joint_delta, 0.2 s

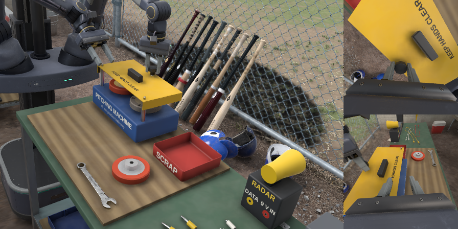R joints -25 39 35 111 77 -58 106, 465 104 240, 80 19 -58, 23 -97 0, 48. L joints -26 37 -44 77 5 71 124, 531 274 208, 0 0 -100, -69 -72 0, 32. Torso joints 437. Base. Camera 1578 -410 736, -69 53 -50, 55 83 11

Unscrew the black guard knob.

L468520437500547506733468 B500500500
